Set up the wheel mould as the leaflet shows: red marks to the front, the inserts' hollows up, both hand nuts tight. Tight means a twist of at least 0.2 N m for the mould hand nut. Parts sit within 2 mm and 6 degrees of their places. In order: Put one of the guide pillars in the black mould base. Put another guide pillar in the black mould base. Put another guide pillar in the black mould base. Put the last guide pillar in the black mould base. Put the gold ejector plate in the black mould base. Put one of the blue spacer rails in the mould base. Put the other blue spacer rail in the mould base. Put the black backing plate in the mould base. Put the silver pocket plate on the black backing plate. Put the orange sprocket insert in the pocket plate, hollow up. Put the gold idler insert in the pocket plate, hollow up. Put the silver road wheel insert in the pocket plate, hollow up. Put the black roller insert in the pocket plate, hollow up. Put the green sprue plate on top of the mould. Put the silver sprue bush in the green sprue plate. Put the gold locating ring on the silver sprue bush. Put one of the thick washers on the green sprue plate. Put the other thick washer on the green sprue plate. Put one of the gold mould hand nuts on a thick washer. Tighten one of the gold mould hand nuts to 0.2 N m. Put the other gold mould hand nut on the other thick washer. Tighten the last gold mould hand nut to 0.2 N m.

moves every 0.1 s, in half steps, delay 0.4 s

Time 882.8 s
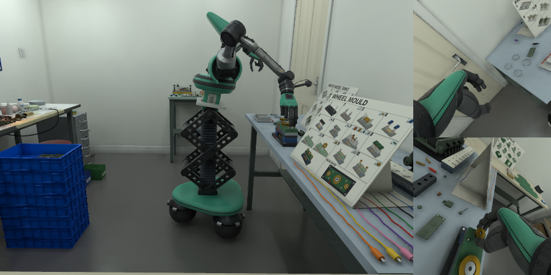C516 R602570554506600501479502402020t515530625i524563626m506565625r490543556l478542551e535471591 L599516794501600500403501525036t515479624i524428625m506427626r490460566l479461560e517517834

Rt501506498i499495498m500497499
Rt500501500i500499500m500499500
R500500502500498500500t500499500i500501500m500501500
R500500502500492500500t500498500i500502500m500502500
R500500500500472500500t500498500i500502500m500502500
R500500500500450500500t500497500i500502500m500503500
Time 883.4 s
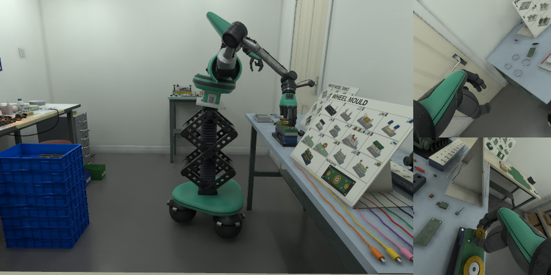C516 R602570554506600501475502403021t515529624i524564626m506565625r490543556l478542551e536471590 L599516794501600500403501525036t515479624i524428625m506427626r490460566l479461560e517517834

R500498498500424500500t500495500i499506500m500505500r500499502l500499501e462476517
R500498500500406500500t500496500i500504500m500504500r500499504l501498505
R500498500498400500500t500498500m500501500r500497505l500499504e466478519
R500500500498402500500r500499506l501498504
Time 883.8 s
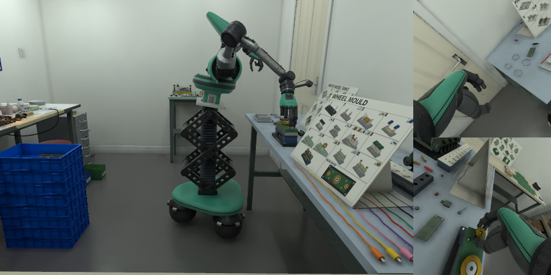C516 R602570554505600502495502400026t515527625i524567626m506568626r490543556l478542551e533470591 L599516794501600500403501525036t515479624i524428625m506427626r490460566l479461560e517517834

R500500500498426500500l501498503
R500494494496454498500r500501503l501499503e486502500
R500496496498468498500r500500502e443540473
R498498498500470500500r500500502e433556466
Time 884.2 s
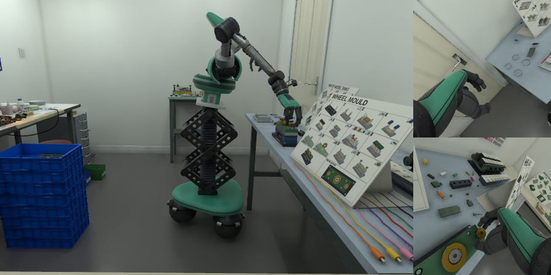C516 R602571555501600505562503421033t515523625i524571626m506571626r490540561l478540555e527465595 L599516794501600500403501525036t515479624i524428625m506427626r490460566l479461560e517517834

R498500498500470500500l500500501
R500502500500470500500r500499501l500500501
R502500502498468500500
R500500500498458500500
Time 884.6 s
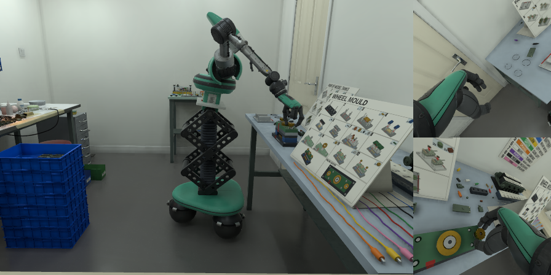C516 R602570554501600504582502442033t515523625i524571626m506571626r490541565l479539558e519470592 L599516794501600500403501525036t515479624i524428625m506427626r490460566l479461560e517517834

R498500498498444500500
R500500500498434500500
R500500500498422500500
R502500500498406500500
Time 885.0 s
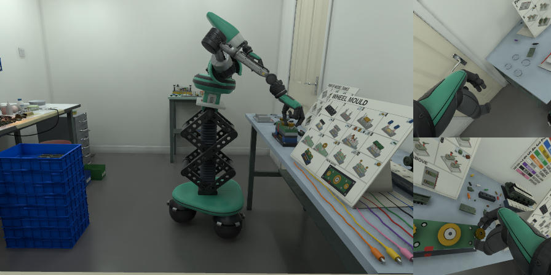C516 R602570554500600504594502465033t515523625i524571626m506571626r490540566l479539559e509483588 L599516794501600500403501525036t515479624i524428625m506427626r490460566l479461560e517517834

R502498500498396498500
R500498500498394496500
R500500498498394496500
R500502498498394498500
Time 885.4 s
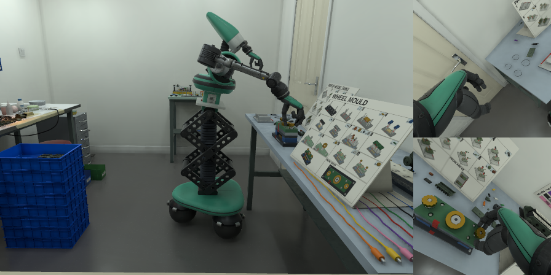C516 R602570554498600503598502522033t515523625i524571626m506571626r490540566l479539559e508500583 L599516794501600500403501525036t515479624i524428625m506427626r490460566l479461560e517517834

R500500498498402500500
R498500498498416500500
R498502498498442500500
R498502500498474502500
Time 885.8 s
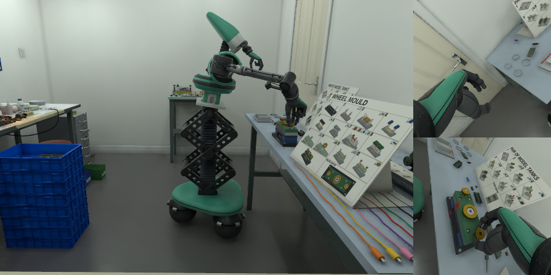C516 R602570554500600501553499585033t515523625i524571626m506571626r490540566l479539559e526509578 L599516794501600500403501525036t515479624i524428625m506427626r490460566l479461560e517517834

hold
hold
hold
hold
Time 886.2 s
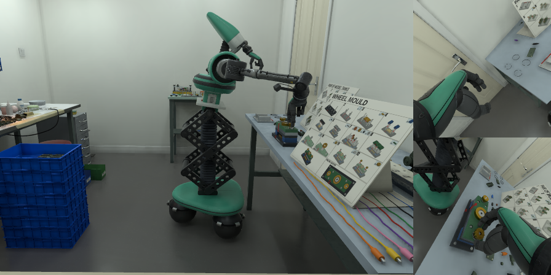C516 R602570554501600501512499599033t515523625i524571626m506571626r490540566l479539559e538512579 L599516794501600500403501525036t515479624i524428625m506427626r490460566l479461560e517517834

hold
R500502498
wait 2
Rt500501500i500497500m500499500
Rt500506500i500492500m500494500
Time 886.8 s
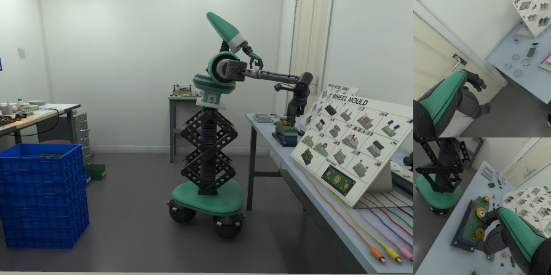C516 R602570554500600501512499599033t515523625i524571626m506571626r490540566l479539559e539512579 L599516794501600500403501525036t515479624i524428625m506427626r490460566l479461560e517517834

hold
R498500500500502500500t500505500i500495499m500494500
R498500500500506500500t500504499i499495499m500498499
R500500500500526500500t501513496i498492497m500495497r500501498l500501498
R500498500500550500500t502516495i498491497m500494497r500500497l501500497
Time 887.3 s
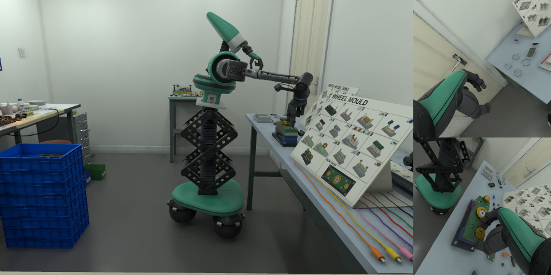C516 R602570554500600501512499599026t515526625i524566626m506567626r490540566l479539559e539513579 L599516794501600500403501525036t515479624i524428625m506427626r490460566l479461560e517517834

R500498500500578500500t502514496m500495498r500500497l501501497
R500498500500596500500t502516495i499490497m500493498r500500497l501501498
R500498500500604500500t503519494i498488496m499492497r500500497l501501498
R500498500502606500500t503520493i498487496m499491496r500500497l500500498
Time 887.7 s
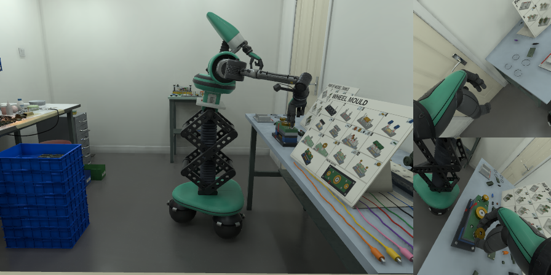C516 R602571554499600500526500597020t515529624i524563626m506564625r490540565l478539558e533511578 L599516794501600500403501525036t515479624i524428625m506427626r490460566l479461560e517517834

R500498500502604498500t503520494m499491497r500500497l500500498
R500498500500600498500t503519494i498489496m500492497l500500498e441446527
R500498500498588500500t503518495i498489497m500493498r500501497l500501498
R500498500498574500500t504517495i498490497m500494498l500501498
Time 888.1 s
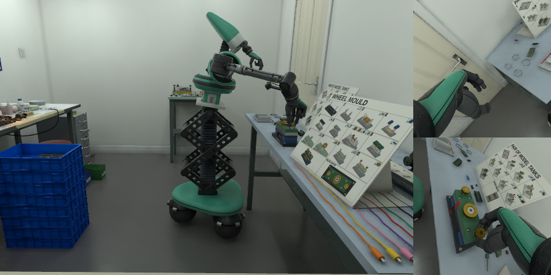C516 R602571554498600500582501557019t514530624i524563625m506564625r490540561l479540555e514503581 L599516794501600500403501525036t515479624i524428625m506427626r490460566l479461560e517517834

R500498498500566500500t504515496
R502498498500558498500t503514496i498491497m500494498r500501499l500501499
R502498498500548498500t502513496m500495498
R502498500500542500500t502512497i498492498m500497499r499501499e567422532
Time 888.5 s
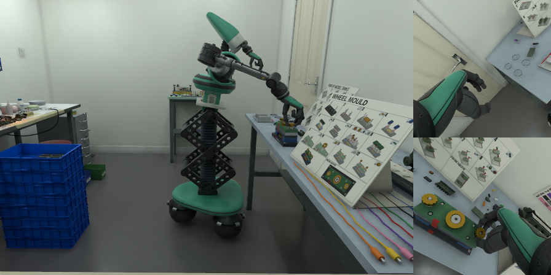C516 R602571554499600500600501491019t514530624i525563626m506564625r490541558l479541552e507489586 L599516794501600500403501525036t515479624i524428625m506427626r490460566l479461560e517517834

R502500502502540500500t502512497r499501499e555446525
R500500502502540500500t502511497i498493498e520484506
R500500500502550500500m500498499r500501499e482522486
R500500500500574500500t504510498i499494498m500497499
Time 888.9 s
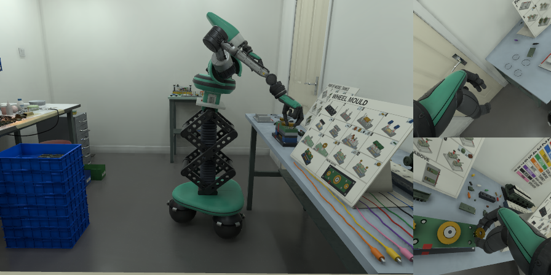C516 R602571554500600500588500453019t515529624i525563626m506563625r490542557l478542551e519471592 L599516794501600500403501525036t515479624i524428625m506427626r490460566l479461560e517517834

R500500500500594500500
R502500500500604500500t504511497
R502500500500602502500t503511497
R500500500500592502500
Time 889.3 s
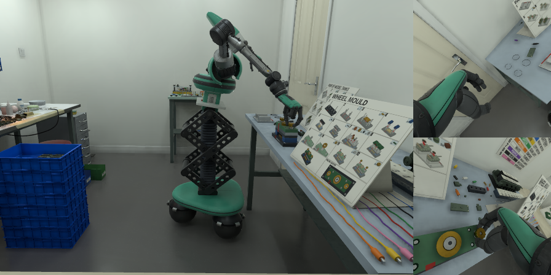C516 R602571554500600501567501426020t514529624i524563626m506564625r490543556l478542551e520472591 L599516794501600500403501525036t515479624i524428625m506427626r490460566l479461560e517517834

R500500500502572502500
R500498500502540502500
Rt504512497i498494498
hold
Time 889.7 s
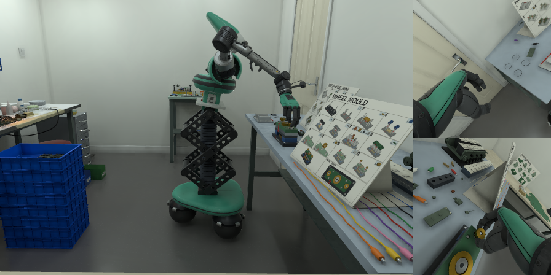C516 R602571554500600500500500400020t514529624i524563626m506564625r490543556l478542551e528481585 L599516794501600500403501525036t515479624i524428625m506427626r490460566l479461560e517517834

Rt505512497i498493498
Rt503508498i499495499
Rt500502500i500499500m500499500
R500500500500498500500t499499500i500501500m500501500
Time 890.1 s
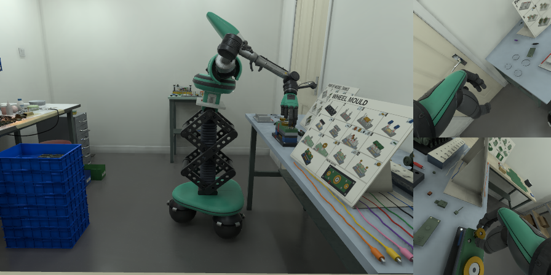C516 R602571554500600500475500403020t514529624i524563625m506564625r490543556l478542551e531485583 L599516794501600500403501525036t515479624i524428625m506427626r490460566l479461560e517517834

Rt500499500i500501500m500502500
R500500500500492500500t500498500i500502500m500503500
R500500500500470500500t500498500i500503500m500503500
R500498500500444500500t501496500i500506500m500505500r500499502l500499501
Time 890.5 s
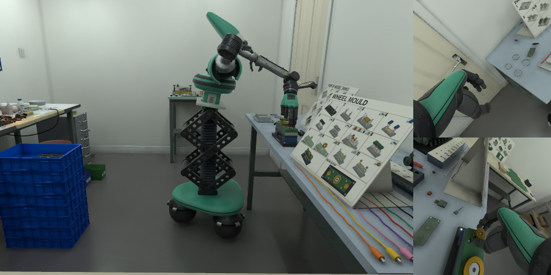C516 R602571554500600500475500403021t514528625i524563626m506564625r490543556l478542551e530485583 L599516794501600500403501525036t515479624i524428625m506427626r490460566l479461560e517517834

R498498502500418500500m500503500r500497503l500500503
R498498502500402498500t501498500r500498506l500499504
R498500502500396498500r500499504l501497504
R498500500500402498500l501498505
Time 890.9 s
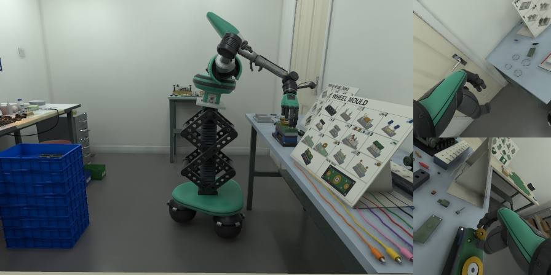C516 R602571554500600500491500400027t514525625i524566626m506568625r490543556l478542551e527481585 L599516794501600500403501525036t515479624i524428625m506427626r490460566l479461560e517517834

R498500500500426498500r500500502e499466522
R500498500500448498500r500500502
R502498498500458500500r500500502l500500502e502494504
R500496496500460500500r500500502
